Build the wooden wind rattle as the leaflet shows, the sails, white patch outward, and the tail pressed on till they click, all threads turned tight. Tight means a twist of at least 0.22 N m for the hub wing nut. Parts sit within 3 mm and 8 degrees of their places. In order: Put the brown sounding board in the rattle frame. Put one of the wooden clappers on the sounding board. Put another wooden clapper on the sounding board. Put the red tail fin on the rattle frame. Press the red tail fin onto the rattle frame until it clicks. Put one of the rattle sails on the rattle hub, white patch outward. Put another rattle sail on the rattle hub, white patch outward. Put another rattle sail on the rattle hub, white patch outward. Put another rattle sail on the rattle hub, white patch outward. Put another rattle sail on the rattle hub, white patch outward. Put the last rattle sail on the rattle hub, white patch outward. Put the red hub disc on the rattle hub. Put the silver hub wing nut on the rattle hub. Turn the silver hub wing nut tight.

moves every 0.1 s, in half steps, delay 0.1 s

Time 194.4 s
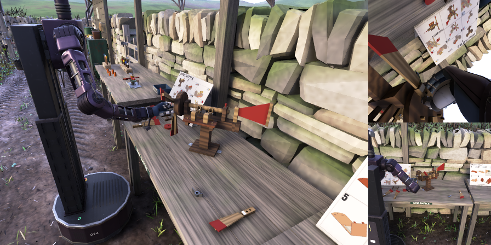C526 R488607504591479463538500593012t511525604i519550605m504550605r491536547l481535543e401579456

R507500499
R506500497
R507498499
R507498499
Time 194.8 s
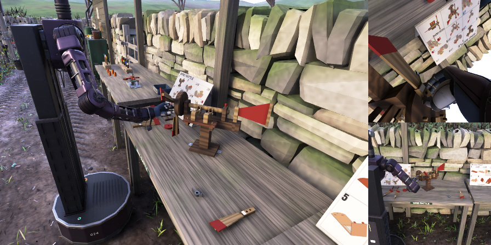C526 R489607503591479463538500593012t511525604i519550605m504550605r491536547l481535543e402579456

R504498499
hold
hold
hold
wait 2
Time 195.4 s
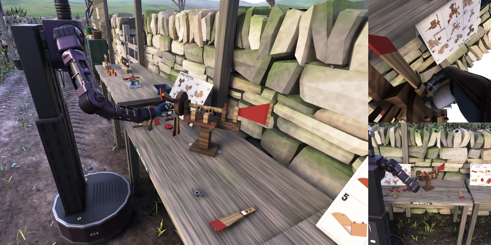C526 R490607503591479463538500593012t511525604i519550605m504550605r491536547l481535543e402579456

R506500500501500499500t505535483i497481492m500482491
R511498497t506538479i497479490m500480489
R516498496t507539478i496478490
R520500492t507540477i495479489
R524500491i497479490
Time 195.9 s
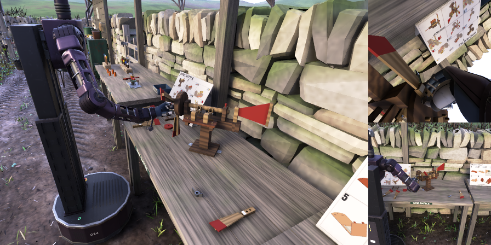C526 R491607503591479463537499593011t511525604i519548605m506549605r491536547l481535543e403579457

R527500488500500500500i497480490
R527498488
R527498488
hold
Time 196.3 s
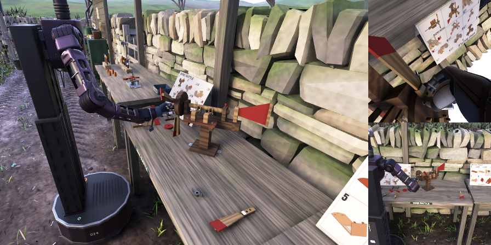C526 R491607503591479464536499593011t510524604i518548604m505548605r491536547l481535543e404579457

hold
R517498492
R509498494
R501498499
R496498501
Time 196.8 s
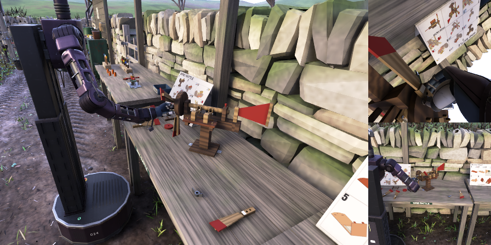C526 R491607503591479464537499593011t510525604i518548605m505549605r491536547l481535543e403579457

R494498503
R494498503t507540478m498480488
R494498503
hold
hold
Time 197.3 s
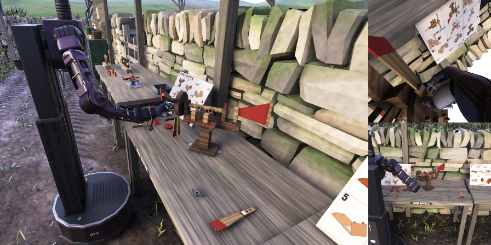C526 R491607503591479463537499593011t511525604i518549605m506549605r491536547l481535543e403579456

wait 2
Rt503522492i499489496m499489495
R493500504t499500500i500499500m500499500
Rt500498500i500502500m500502500
R494500503t500496500i499504500m500504500
Rt500492499i500510499m500511499r500500501l500500501
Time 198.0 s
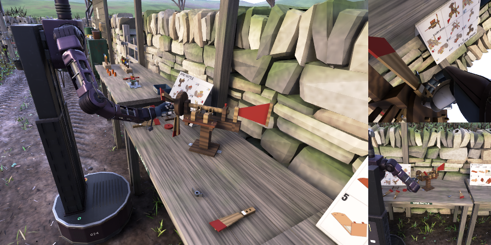C526 R490607503591479463537499593017t511522604i519551605m506552606r491536547l481535543e402579456

Rt501492500i500512500m499512499r500500503l501498502
Rt501496500i501508500m499508499r500499504l501498504
Rm499503500r501497504l500499503
Rr500498505l500500502
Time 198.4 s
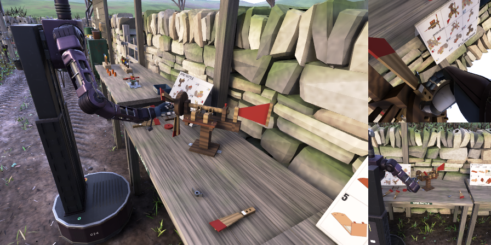C526 R490607503591479463537499593034t512516604i519561605m506562605r491535551l482533546e402579456

Rt501501500i501500500l500500504
hold
Rr500500502l501499502
R489498505l501500501
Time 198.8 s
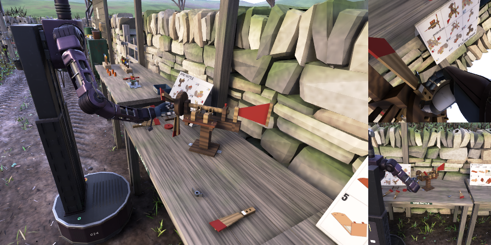C526 R490607503591479463537499593033t512516604i520561605m505562605r491534555l482533549e402579456

R470498515
R446500525
R426500535
R424502540500498506500
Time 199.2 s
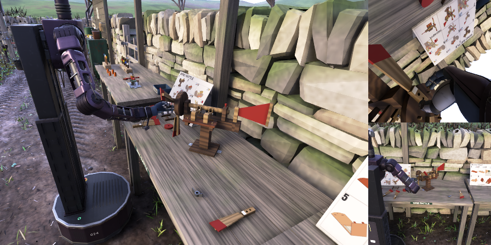C526 R481607507591479463537499593033t513516604i520561605m505562605r491534556l482533550e398581455

R438506540500494517500
R461512535500490528500e490492481
R478516529499488537500
R488516525499488540500
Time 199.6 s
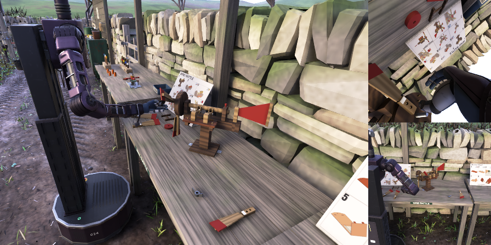C526 R472610514595495468532505595033t513516604i520561605m505562605r491534556l482533550e395580453

R491516525499488540500
R488514525501488538500
R485516525501486538500
R484516527499486540500
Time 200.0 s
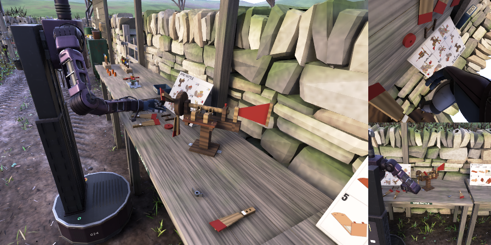C526 R470614518595520476522512597033t513516604i520561605m505562605r491534556l482533550e398577450

R481516527499488540500
R478516526501488541500
R476516524501488541500
R473516524501488541500
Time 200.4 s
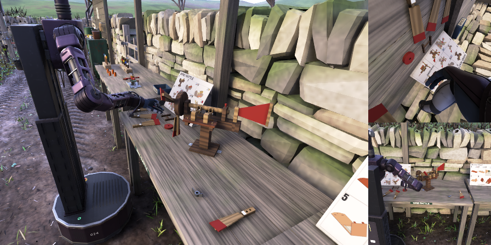C526 R466618523588544484509517598033t513516604i520561605m505562605r491534556l482533550e404572448

R471516525499488540500
R468518528499486540500
R467518526499486540500
R466518525501488541500
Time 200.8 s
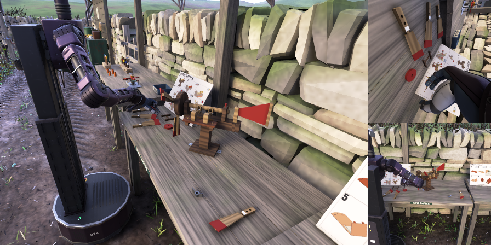C526 R460621528577563490497519598033t513516604i520561605m505562605r491534556l482533550e410568449

R461516526501488541500
R460518528501488541500
R457518528499488540500
R456518526499488540500
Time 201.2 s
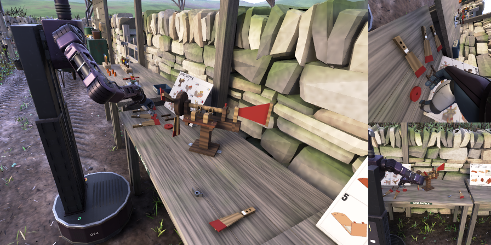C526 R451626533555583496483516597033t513516604i520561605m505562605r491534556l482533550e418564452

R451518525499488540500
R447518526501488541500
R446518527501488541500
R444518529501488541500e528492529
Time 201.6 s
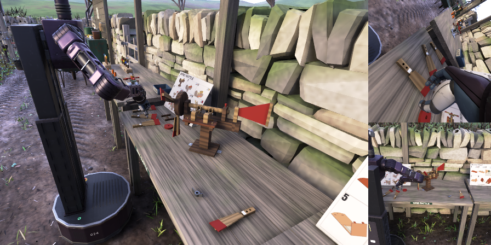C526 R442630537535594499473511596033t513516604i520561605m505562605r491534556l482533550e422562455

R444518526501488538500
R449516525499490534500
R453514520501490530500
R463512516500492523500
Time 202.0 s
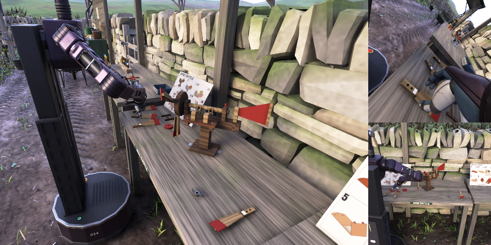C526 R430634542509600500463503593033t513516604i520561605m505562605r491534556l482533550e426562462

R474508511500496517500
R484504507498498510500
R490502504500498506500
hold
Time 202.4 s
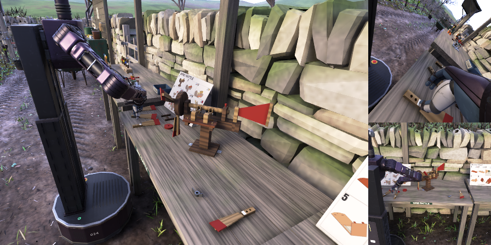C526 R426635543500600500460500592033t513516604i520561605m505562605r491534556l482533550e427563464

hold
hold
R499500501
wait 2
R499520501
R500542500
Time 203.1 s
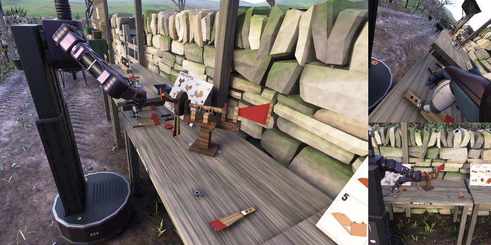C526 R426636544500600500460500592033t513516604i520561605m505562605r491534556l482533550e427564465

R500558500
R500560500
R499554501
R497542500
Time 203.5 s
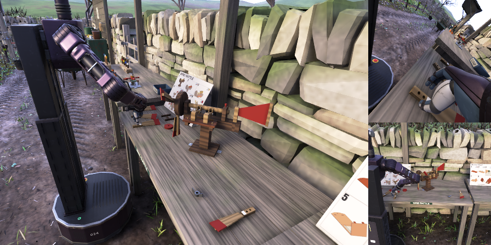C526 R426647543500600500460500592033t513516604i520561605m505562605r491534556l482533550e424569468

R497524500
hold
R501500501
hold
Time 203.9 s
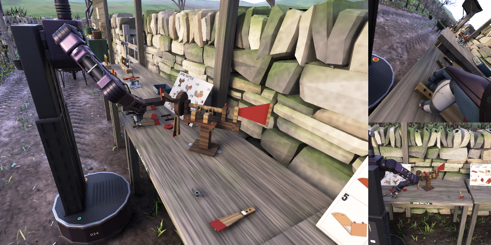C526 R426650543500600500460500592033t513516604i520561605m505562605r491534556l482533550e423571469

hold
Rt500505500i500495500m500495500
hold
Ri500495500m500495500
Rt500504500i500495500m500495500
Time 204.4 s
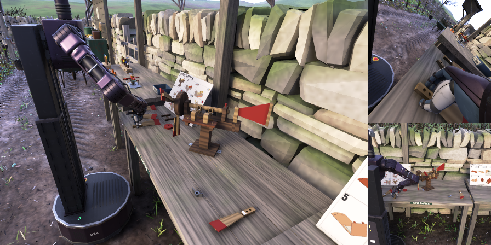C526 R426650543500600500460500592025t513520604i520557605m505558605r491534556l482533550e423571469

Rt500503500i500495500m500495500
Rt500503500i500495500m500495500
Rt500504500i500495500m500495500
Ri500495500m500495500
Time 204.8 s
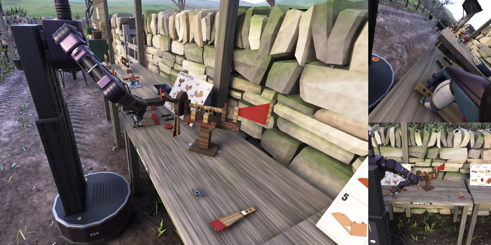C526 R426650543500600500460500592017t513523604i520552606m505553605r491534556l482533550e423571469

Rt499500500i500499500m500499500
Rt501510497i499495498m500496498r500500499l500500499
Rt502520493i498492496m499492495r500500497l500500498
Rt503526490i498488495m499489494
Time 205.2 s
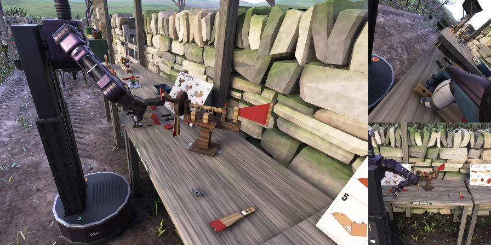C526 R426650543500600500460500592013t513524604i520550605m506551605r491534555l482533549e423571469

R499488501l501500498
R499470501i498487496m499489495r500500498l501500498
R499446501r500500498
R497424500r500500498l500500498
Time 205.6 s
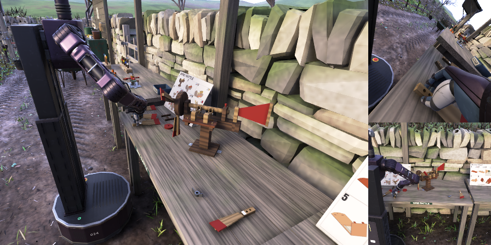C526 R426645543500600500460500592012t513525604i521550606m504551605r492533552l483533547e424568467

R496414482499508501500
R495420449499520501500i497487495r500500498l500500498
R494428425500530500500
R492436416500534500500
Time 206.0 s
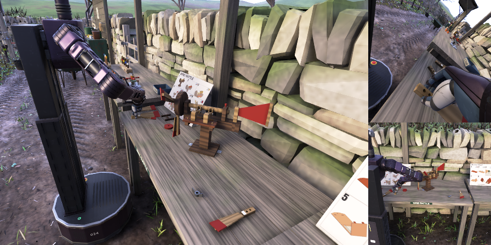C526 R426630535500600500471500596012t512525604i520550606m504551605r492533550l482533545e423559454

R491444422500532500500r500501498l500501499
R493454435500528500500
R494464450500520500500
R496472465499516501500
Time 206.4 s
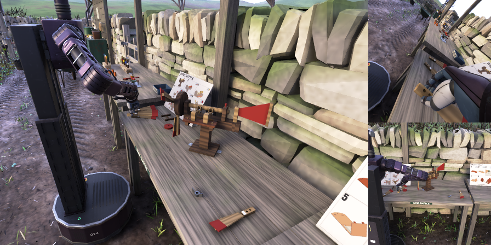C526 R425620521500600500490500599012t512525604i520550606m504550605r492534548l482534544e416549440

R496484479
R497492491500504500500
hold
R500500503
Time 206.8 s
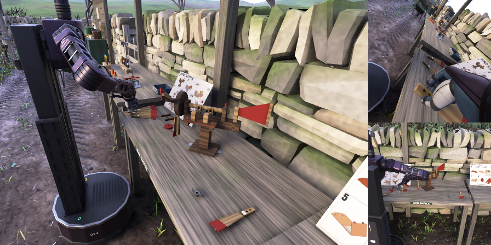C526 R424618518500600500494500600012t512525604i520550606m504550605r492534548l482534544e414547437

hold
hold
B499506500
B498517500
B496529500
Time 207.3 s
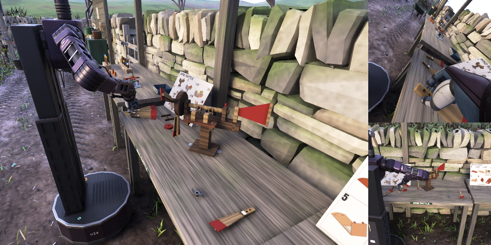C526 R424618520500600500494500600012t512525604i520550606m504550605r492534548l482534544e413547440

B494540500
B493549500
B492557500
B491562501
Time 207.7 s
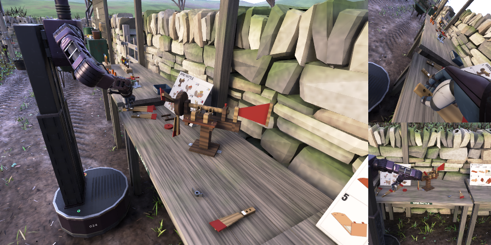C526 R414618539500600500494500600012t512525604i520550606m504550605r492534548l482534544e404547458

B491565501
B491566500
B491564500
B491560500
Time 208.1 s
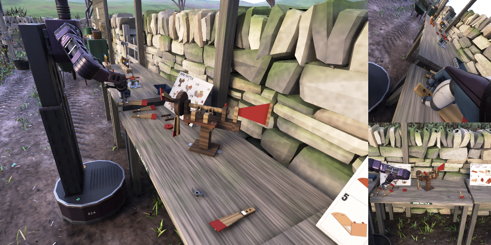C526 R401618564500600500493500600012t512525604i520550606m504550605r492534548l482534544e391547483

B493552501
B494544500
B495534500
B497524500
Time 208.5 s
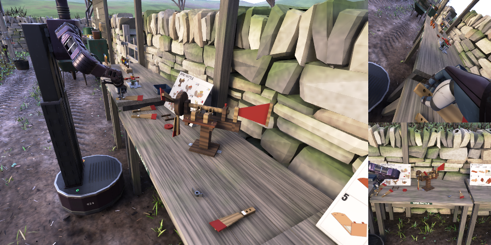C526 R392618581500600500493500600012t512525604i520550606m504550605r492534548l482534544e384547497

B499512500
Rt502524491i498486494r500501499l500501499
hold
hold
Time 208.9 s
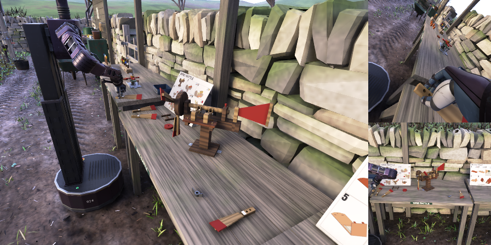C526 R391618584500600500493500600012t511525604i520549605m504551605r492535548l482535543e381547503

hold
hold
hold
hold
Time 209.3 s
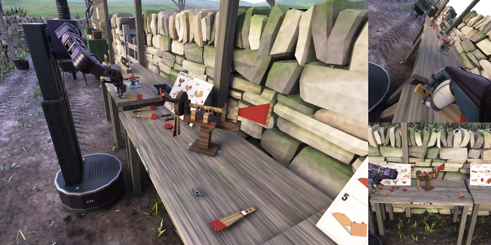C526 R390618585500600500493500600012t511525604i521549605m504551605r492535547l482535543e381547503

hold
R512494489499502493500
R526486475497504483500
R543478458495506474500t505525490m501489495r500501499
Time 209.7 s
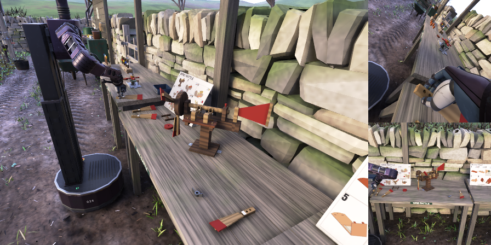C526 R392617583503600500494500600012t511525604i521549605m504551605r492535547l482535543e380546502

R555474447493508467500
R563472439494508462500
R568470435491510459500
R569470433491510459500
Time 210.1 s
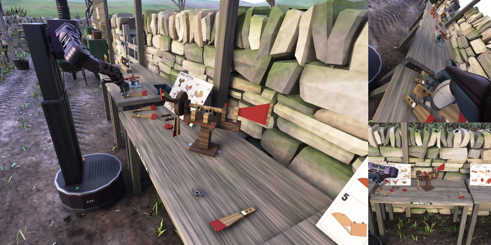C526 R406611571528596494501506600012t511525604i521549605m507551605r492536547l482535543e375537495

R569470436491510459500
R569470436494510459500
R570470435494510459500
R569470436492508457500t506525490m498489495
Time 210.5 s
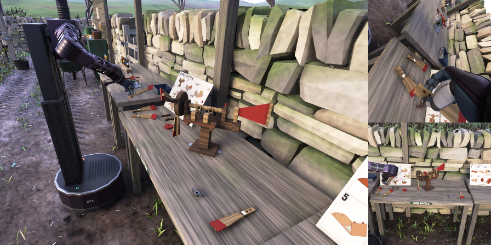C526 R419606559550586488509508599012t511525604i521549605m507551605r492536547l482535543e371531492

R570470435491508459500
R569472436491510459500
R572472436491510459500
R572470436492510457500
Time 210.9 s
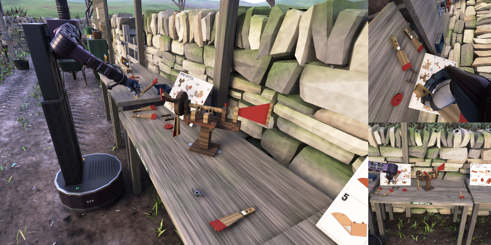C526 R435599544572566480519510598012t513525604i521549605m506551605r492536547l482535543e368525490

R572472436492510457500
R572472436492510457500
R573472438492510457500
R572472436492508457500
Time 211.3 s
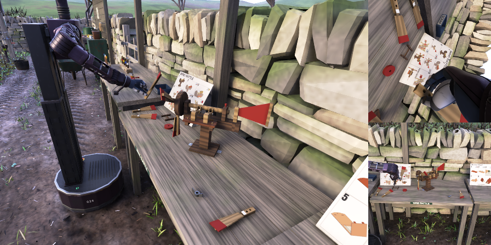C526 R448594533585546473527508596012t513525604i521549605m506551605r492536547l482535543e368526490

R572472436492508457500
R572472436492510460500
R573472438492510460500
R576474438491510462500
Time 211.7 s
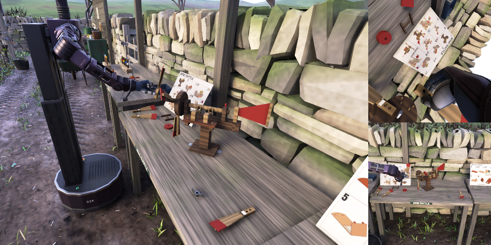C526 R465587518592517465535503594012t513525604i521549605m506551605r492536547l482535543e370533492

R576478440492508466500
R573486452496506479500e536544532
R569492464499504490500
R551496478
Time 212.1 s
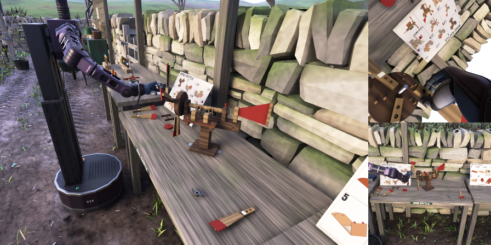C526 R480584508592500461539500592012t513525604i521549605m506550605r492536547l482535543e377542498

R533498488
R517498495
R509498497
R504496499
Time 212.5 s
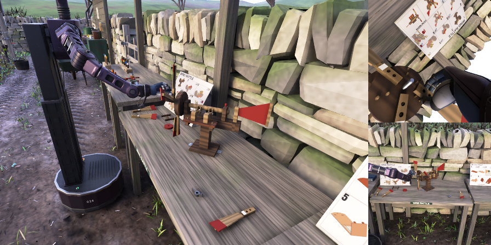C526 R485584506592500461539500592012t513525604i521549605m506550605r492536547l482535543e380544501

hold
Rt506525490i496486494
hold
hold
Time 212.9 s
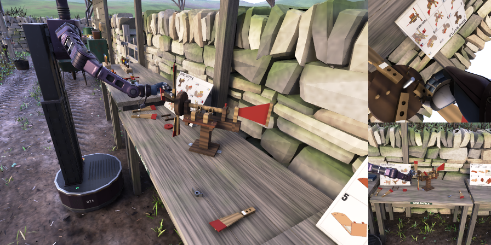C526 R485584505592500461539500592012t515525604i519550605m506549605r492536547l482535543e380544501

R501500499503500494500
R507500496507498493500t501525490i499486494m499493497
R510500496507498493500
R510498496
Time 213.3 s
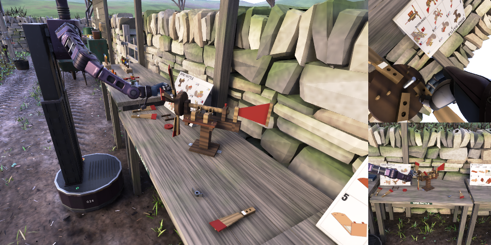C526 R487584505592499461539496592012t517525604i519550605m505548605r492536547l482535543e381546503

R509500497t499525490
R509498497
R509498497
R507498499
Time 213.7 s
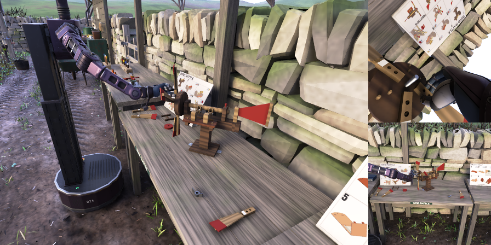C526 R489584504592498462538495592012t514525604i520550605m505550605r492536547l482535543e384547506

R507498499501500499500m500491495
R504498499
hold
hold
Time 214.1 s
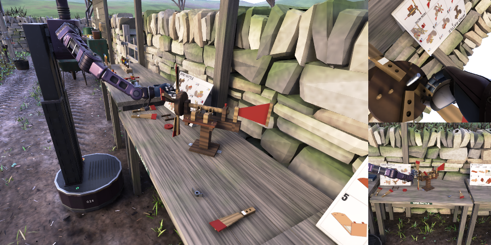C526 R490584503592498462538494592012t513525604i520550605m506550605r492536547l482535543e385548507

hold
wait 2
R497498503497500503500t504534483i496481491m498485492
R500498503496500504500t505538479i496479490m498483491
R506496500t506539478i495478489m498481490
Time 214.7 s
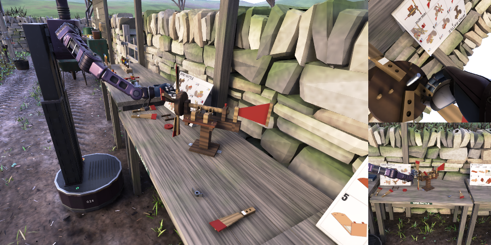C526 R490584503592499462538495592012t512525604i521549605m505550605r492536547l482535543e385547507

R510496496i495478489
R513498496
R519498493
R523498492
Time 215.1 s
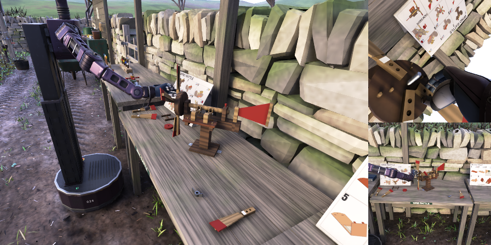C526 R491584502592499462538496592011t512525604i519549605m505550605r492536547l482535543e387548509

R524498491500502500500i497479490m498480489
R524498491
hold
hold
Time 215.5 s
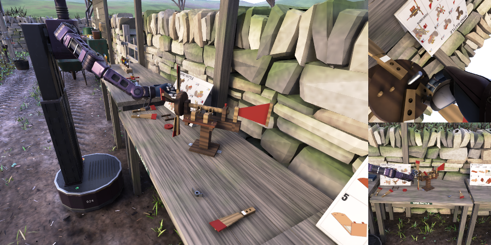C526 R492584502592499462538497592011t513525604i520549605m506549604r492536547l482535543e389549512

R516500493
R507498496
R501498499
R496498501
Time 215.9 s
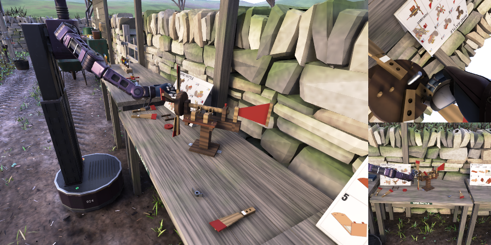C526 R492584503592499461539497592011t513525604i520549605m506549604r492536547l482535543e388549510

R496498504
R496498504
hold
hold
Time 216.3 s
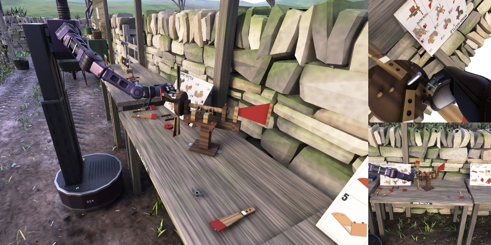C526 R491584503592499461539497592011t513525604i520549605m506549605r492536547l482535543e386547507

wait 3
Rt502522492i498489496m498490495
Rt500499500i500499500m500499500
Rt500498500i500502500m500502500
Rt500496500i500504500m501504500
